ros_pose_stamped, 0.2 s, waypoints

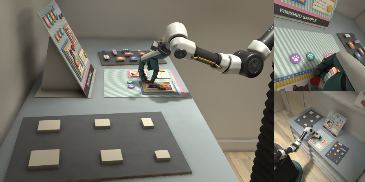R 627 -239 27, 0 0 -100, 57 -82 0, 23, tips 15 29 124, 24 66 126, 6 69 125, -10 42 58, -22 42 52. Base. Camera 1007 960 506, -25 -89 -39, -97 25 4
pose: {position: {x: 0.6267, y: -0.2388, z: 0.0268}, orientation: {x: -0.955, y: -0.296, z: -0.001, w: 0.002}}
gripper: {position: 0.0229}
thumb: {thumb_x: 0.0152, thumb_y: 0.0295, thumb_z: 0.1236}
index: {index_x: 0.0241, index_y: 0.0660, index_z: 0.1257}
middle: {middle_x: 0.0063, middle_y: 0.0688, middle_z: 0.1253}
ring: {ring_x: -0.0098, ring_y: 0.0422, ring_z: 0.0578}
little: {little_x: -0.0219, little_y: 0.0416, little_z: 0.0523}
base: {forward: 0.0000, left: 0.0000, turn_left: 0.000}

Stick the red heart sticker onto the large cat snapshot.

pose: {position: {x: 0.6263, y: -0.2395, z: 0.0279}, orientation: {x: -0.955, y: -0.297, z: -0.001, w: 0.002}}
gripper: {position: 0.0279}
thumb: {thumb_x: 0.0152, thumb_y: 0.0255, thumb_z: 0.1246}
index: {index_x: 0.0241, index_y: 0.0700, index_z: 0.1258}
middle: {middle_x: 0.0063, middle_y: 0.0698, middle_z: 0.1252}
ring: {ring_x: -0.0098, ring_y: 0.0422, ring_z: 0.0598}
little: {little_x: -0.0209, little_y: 0.0396, little_z: 0.0553}
base: {forward: -0.0001, left: 0.0000, turn_left: 0.000}
